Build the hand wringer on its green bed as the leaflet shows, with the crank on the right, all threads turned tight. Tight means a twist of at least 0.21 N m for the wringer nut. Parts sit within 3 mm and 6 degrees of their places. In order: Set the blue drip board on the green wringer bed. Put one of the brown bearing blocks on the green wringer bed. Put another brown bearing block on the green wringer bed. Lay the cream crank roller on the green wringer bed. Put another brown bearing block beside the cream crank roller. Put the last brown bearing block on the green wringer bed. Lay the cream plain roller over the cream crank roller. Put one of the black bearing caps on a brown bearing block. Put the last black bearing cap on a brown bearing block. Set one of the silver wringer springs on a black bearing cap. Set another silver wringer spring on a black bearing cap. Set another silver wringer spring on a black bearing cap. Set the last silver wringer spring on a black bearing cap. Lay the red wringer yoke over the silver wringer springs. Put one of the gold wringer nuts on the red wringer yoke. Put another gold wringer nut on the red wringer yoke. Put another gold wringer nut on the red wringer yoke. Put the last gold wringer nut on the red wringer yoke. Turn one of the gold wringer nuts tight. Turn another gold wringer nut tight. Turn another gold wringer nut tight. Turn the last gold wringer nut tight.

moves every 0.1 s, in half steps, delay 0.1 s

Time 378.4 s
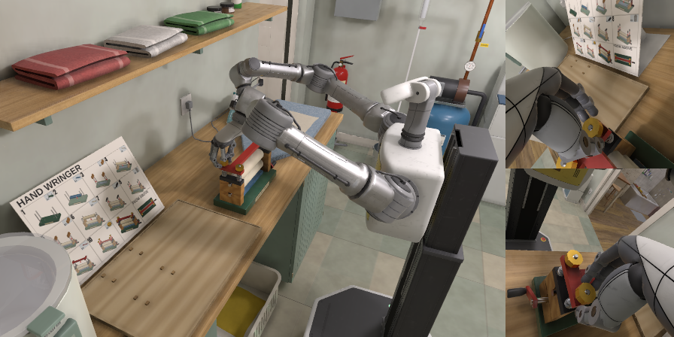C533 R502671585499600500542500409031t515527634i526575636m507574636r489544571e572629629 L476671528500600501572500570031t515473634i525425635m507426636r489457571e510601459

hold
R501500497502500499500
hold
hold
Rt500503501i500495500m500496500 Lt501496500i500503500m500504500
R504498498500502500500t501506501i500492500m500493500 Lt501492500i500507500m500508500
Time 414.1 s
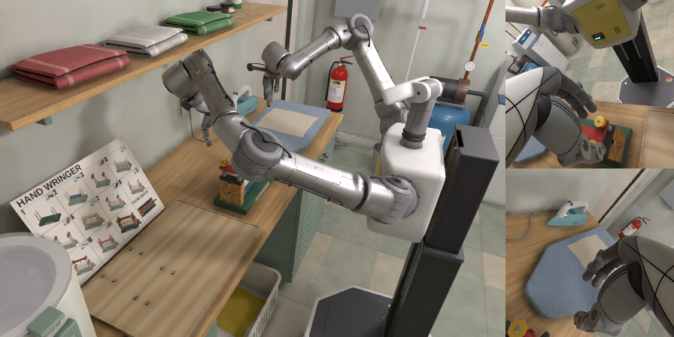C533 R516641597501600501505499600045t514520634i526581635m507581636r489543571e594578610 L474641510500600500404500470045t514480634i525418636m507419635r489457571e503614444

hold
hold
hold
hold
hold
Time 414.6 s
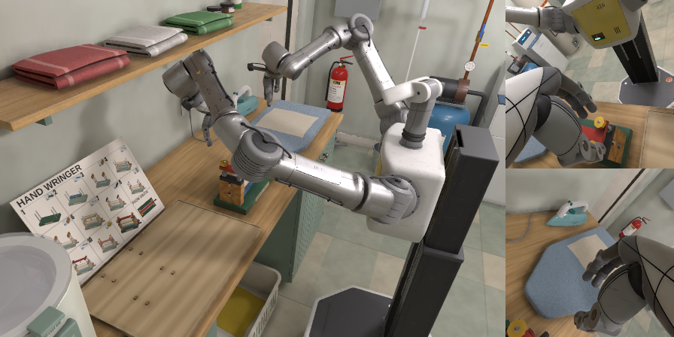C533 R516641597500600501505499600045t514520634i526581635m507581636r489543571e595578610 L474641510500600500405500470045t514480634i525418636m507419635r489457571e503614444

hold
hold
hold
hold
hold
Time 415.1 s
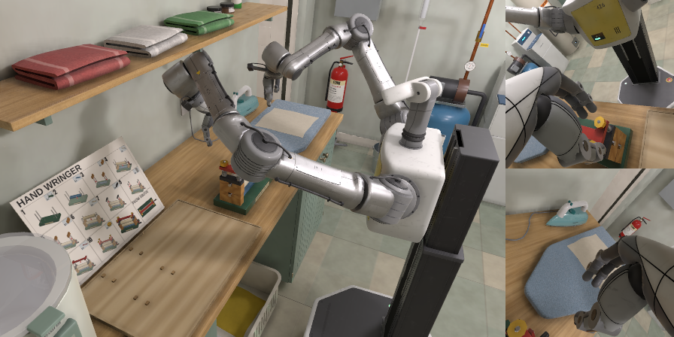C533 R516641597501600501505499600045t514520634i526581635m507581636r489543571e595578610 L474641510500600500404500470045t514480634i525418636m507419635r489457571e503614444

done
